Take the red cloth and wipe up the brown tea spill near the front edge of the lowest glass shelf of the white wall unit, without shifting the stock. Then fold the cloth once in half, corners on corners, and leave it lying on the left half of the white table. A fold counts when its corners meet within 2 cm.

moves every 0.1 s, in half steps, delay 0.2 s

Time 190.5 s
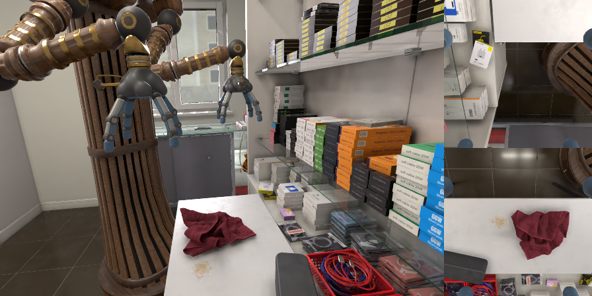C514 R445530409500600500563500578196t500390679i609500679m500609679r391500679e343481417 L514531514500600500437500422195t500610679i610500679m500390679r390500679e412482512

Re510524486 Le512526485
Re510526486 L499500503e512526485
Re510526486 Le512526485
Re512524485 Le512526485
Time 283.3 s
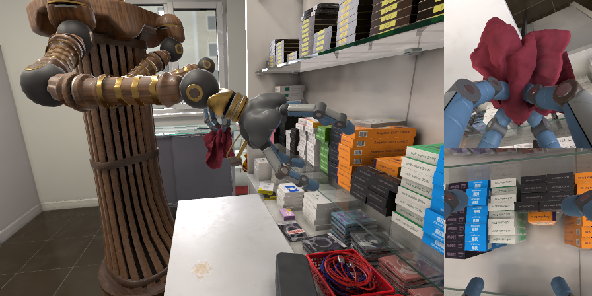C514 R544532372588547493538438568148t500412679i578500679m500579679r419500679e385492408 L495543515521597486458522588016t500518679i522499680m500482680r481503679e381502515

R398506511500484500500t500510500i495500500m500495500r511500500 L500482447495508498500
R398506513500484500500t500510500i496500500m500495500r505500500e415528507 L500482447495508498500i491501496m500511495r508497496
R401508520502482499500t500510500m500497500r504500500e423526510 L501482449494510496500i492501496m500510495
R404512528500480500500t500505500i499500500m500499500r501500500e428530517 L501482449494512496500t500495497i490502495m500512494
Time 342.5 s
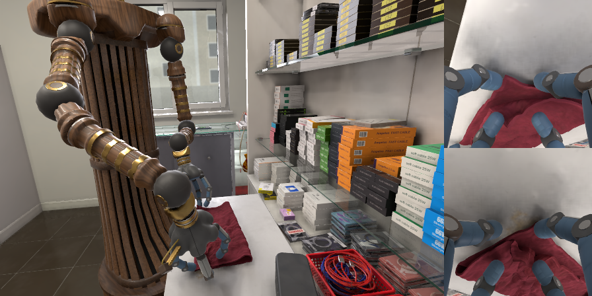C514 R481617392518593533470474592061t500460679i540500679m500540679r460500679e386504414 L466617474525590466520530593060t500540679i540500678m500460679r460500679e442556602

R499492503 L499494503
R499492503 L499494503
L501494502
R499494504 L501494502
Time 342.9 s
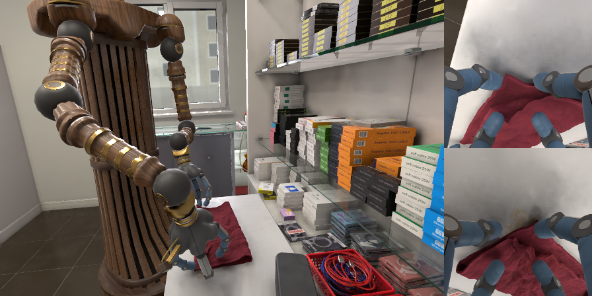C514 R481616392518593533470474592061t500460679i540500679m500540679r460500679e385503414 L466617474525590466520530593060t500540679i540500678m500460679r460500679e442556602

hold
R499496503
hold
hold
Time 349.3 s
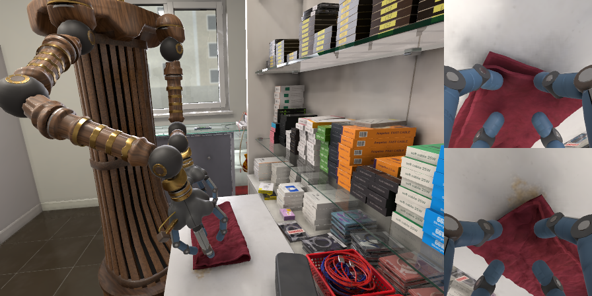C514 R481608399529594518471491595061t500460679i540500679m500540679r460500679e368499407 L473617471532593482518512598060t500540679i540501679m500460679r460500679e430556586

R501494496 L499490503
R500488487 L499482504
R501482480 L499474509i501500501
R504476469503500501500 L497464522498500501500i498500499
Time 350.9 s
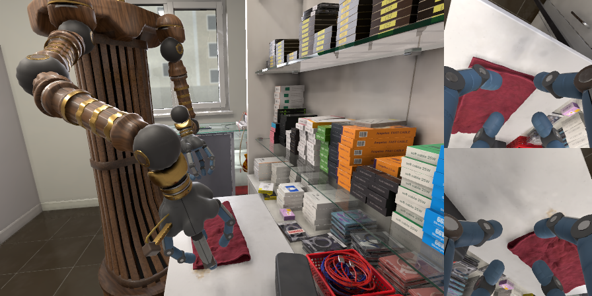C514 R484589368524594525470483594061t500460679i540500679m500540679r460500679e385488405 L470590496530592476518519596060t500540679i540500679m500460679r460500679e447555612

hold
Rt500497500i502500500m500502501r497500500 Lt500503500i503500500m500497500r497500500
Rt500492500i508500500m500508501r492500500 Lt500509500i509500500m500491500r491500500
Rt500487500i513500500m500513500r487500500 Lt500514500i514500500m500486500r486500500
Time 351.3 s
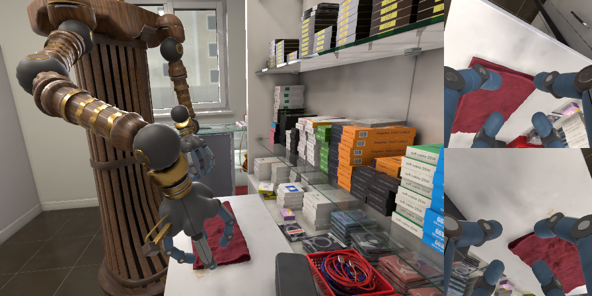C514 R484589368524594525470483594061t500460679i540500679m500540679r460500679e385488405 L470590496530592476518519596060t500540679i540500679m500460679r460500679e447555613

Rt500484500i517500500m500517500r483500500 Lt500516500i517500500m500483500r483500500
Rt500483500i518500500m500518500r482500500 Lt500517500i518500500m500482500r482500500
Rt500483500i518500500m500518500r481500500 Lt500517500i518500500m500482500r482500500
Rt500483500i518500500m500518500r481500500 Lt500517500i518500500m500482500r481500500
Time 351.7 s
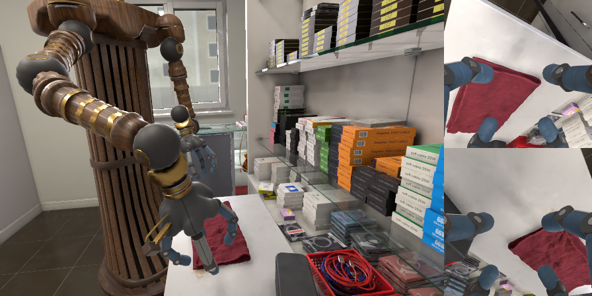C514 R484589368524594525470483594091t500444679i555500679m500555679r445500679e385488405 L470590496530592476518519596092t500556679i555500679m500445679r445500679e447555613

Rt500482500i519500500m500519500r481500500 Lt500517500i519500500m500481500r481500500
Rt500482499i519500499m500519499r482500499 Lt500518500i519500500m500481500r481500500
Rt500482499i519500499m500519499r482500499 Lt500518500i519500500m500481500r482500500
Rt500481499i518500499m500518499r482500499 Lt500517500i518500499m500482499r482500499
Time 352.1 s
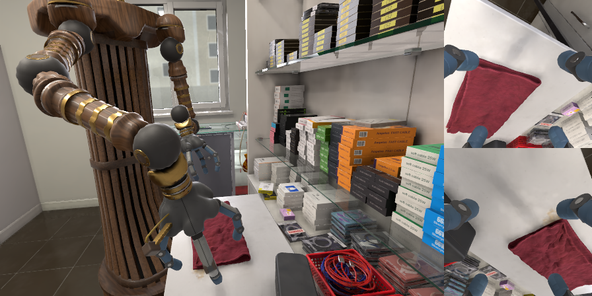C514 R484589368524594525470483594136t500422679i577500680m500577680r423500680e385488405 L470590496530592476518519596137t500578679i578500679m500422679r422500679e447555613

Rt500484501i518500500m500518500r482500500 Lt500514500i518500499m500482499r482500499
Rt500482500i518500500m500518500r482500500 Lt500517499i517500499m500483499r482500499
Rt500491501 Lt500511500m500488500r488500500
Rt500494500r494500500
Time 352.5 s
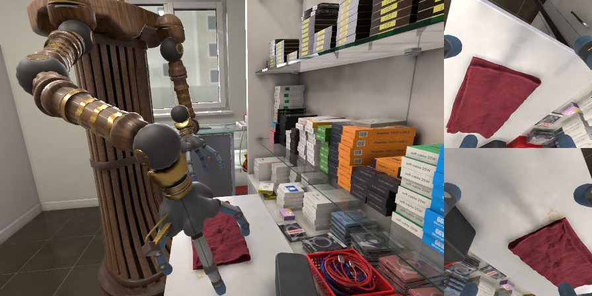C514 R484589368524594525470483594183t500399679i601500679m500601679r399500679e385488405 L470590496530592476518519596181t500600679i601500679m500399679r399500679e447555613

Rt500497500 Lt500502500
Rt500499500 Lt500501500
hold
hold
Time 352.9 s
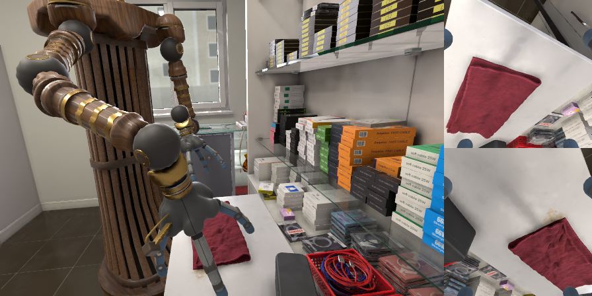C514 R484589368524594525470483594196t500389679i610500679m500610679r390500679e385488405 L470590496530592476518519596195t500610679i610500678m500390679r390500679e447555613

hold
hold
hold
hold
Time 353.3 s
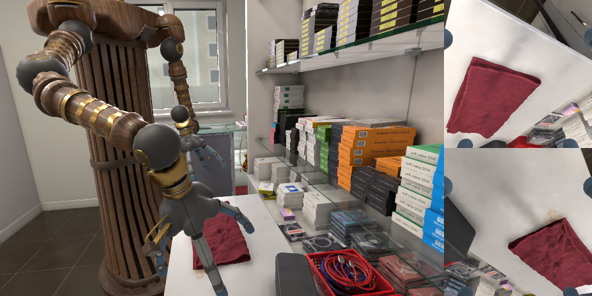C514 R484589368524594525470483594196t500390679i610500679m500610679r390500679e385488405 L470590496530592476518519596195t500610679i610500678m500390679r390500679e447555613

hold
hold
hold
hold
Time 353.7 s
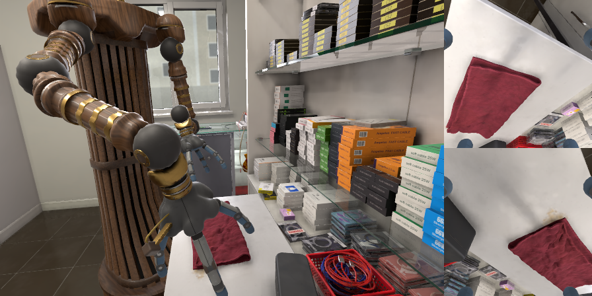C514 R484589368524594525470483594196t500390679i610500679m500610679r390500679e385488405 L470590496530592476518519596195t500610679i610500678m500390679r390500679e447555613

hold
hold
hold
hold
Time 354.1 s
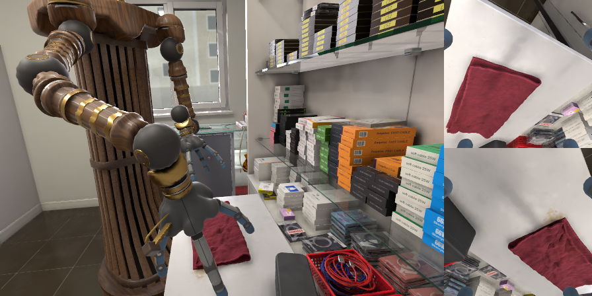C514 R484589368524594525470483594196t500390679i610500679m500610679r390500679e385488405 L470590496530592476518519596195t500610679i610500678m500390679r390500679e447555613

hold
hold
hold
hold
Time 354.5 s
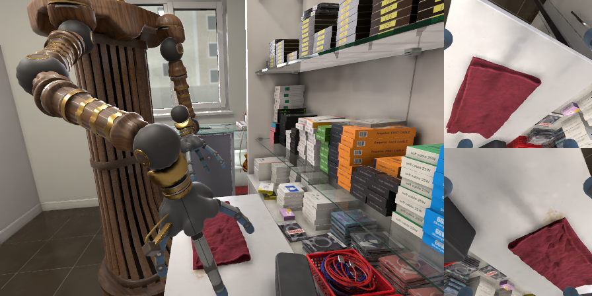C514 R484589368524594525470483594196t500390679i610500679m500610679r390500679e385488405 L470590496530592476518519596195t500610679i610500678m500390679r390500679e447555613

done
